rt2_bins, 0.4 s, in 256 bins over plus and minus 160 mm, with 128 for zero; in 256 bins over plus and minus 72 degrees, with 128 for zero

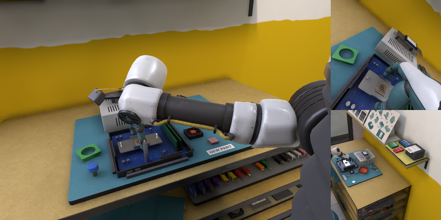R 459 -327 49, 0 0 -100, 59 -81 0, 69, tips 15 5 124, 24 88 126, 6 89 126, -10 40 66, -21 40 59. Base. Camera 233 118 356, 28 -86 -42, -96 -27 -7

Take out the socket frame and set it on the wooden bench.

0 128 128 127 128 128 128 73 128 128 128 128 128 128 128 128 128 128 128 128 128 128 128 128 128 128
